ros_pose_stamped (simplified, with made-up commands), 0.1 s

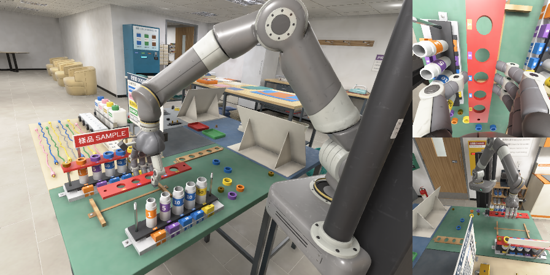R 394 480 930, 3 2 -100, 94 35 4, 52, tips 0 -39 176, 30 37 178, 0 37 178, -30 36 178. Base. Camera -275 549 1347, 86 -35 -37, -35 -94 8
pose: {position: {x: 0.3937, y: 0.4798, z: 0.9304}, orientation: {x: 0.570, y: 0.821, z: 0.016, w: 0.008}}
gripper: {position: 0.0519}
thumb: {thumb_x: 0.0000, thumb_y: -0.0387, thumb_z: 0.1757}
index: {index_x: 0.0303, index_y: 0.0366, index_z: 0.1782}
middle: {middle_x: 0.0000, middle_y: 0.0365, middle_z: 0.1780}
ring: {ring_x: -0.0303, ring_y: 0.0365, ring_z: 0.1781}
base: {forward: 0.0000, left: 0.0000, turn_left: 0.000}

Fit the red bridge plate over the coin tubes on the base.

pose: {position: {x: 0.3534, y: 0.4436, z: 0.9553}, orientation: {x: 0.570, y: 0.821, z: 0.010, w: 0.009}}
gripper: {position: 0.0370}
thumb: {thumb_x: 0.0000, thumb_y: -0.0121, thumb_z: 0.1679}
index: {index_x: 0.0303, index_y: 0.0220, index_z: 0.1752}
middle: {middle_x: 0.0000, middle_y: 0.0219, middle_z: 0.1751}
ring: {ring_x: -0.0303, ring_y: 0.0218, ring_z: 0.1752}
base: {forward: 0.0000, left: 0.0000, turn_left: -0.001}
